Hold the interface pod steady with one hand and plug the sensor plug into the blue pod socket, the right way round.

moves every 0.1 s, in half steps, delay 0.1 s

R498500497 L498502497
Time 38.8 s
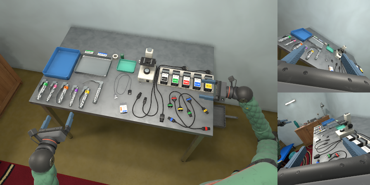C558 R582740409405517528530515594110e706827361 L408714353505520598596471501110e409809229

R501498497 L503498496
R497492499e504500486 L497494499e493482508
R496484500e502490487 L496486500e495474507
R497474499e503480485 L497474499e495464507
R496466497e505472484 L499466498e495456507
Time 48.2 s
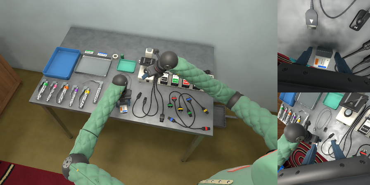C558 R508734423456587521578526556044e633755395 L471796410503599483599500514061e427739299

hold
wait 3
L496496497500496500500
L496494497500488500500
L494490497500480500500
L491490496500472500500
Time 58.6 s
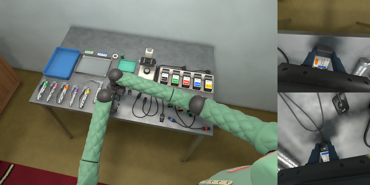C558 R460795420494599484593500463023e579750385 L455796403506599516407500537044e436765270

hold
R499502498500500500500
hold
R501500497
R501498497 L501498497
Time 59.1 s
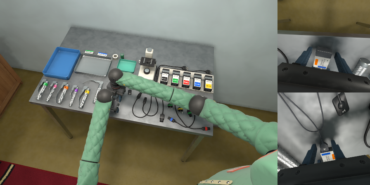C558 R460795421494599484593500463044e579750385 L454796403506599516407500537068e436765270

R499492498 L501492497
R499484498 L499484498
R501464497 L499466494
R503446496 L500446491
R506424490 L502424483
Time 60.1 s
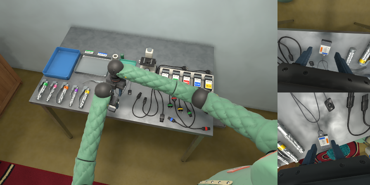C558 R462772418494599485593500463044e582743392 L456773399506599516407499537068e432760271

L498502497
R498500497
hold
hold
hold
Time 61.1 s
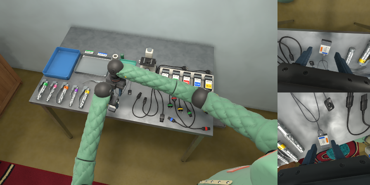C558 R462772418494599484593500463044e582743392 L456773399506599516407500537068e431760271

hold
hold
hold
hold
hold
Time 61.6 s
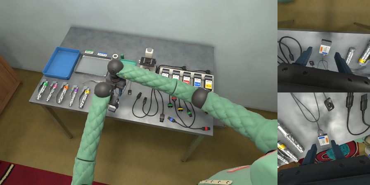C558 R462772418494599484593500463044e582743392 L456773399506599516407500537068e431760271

done
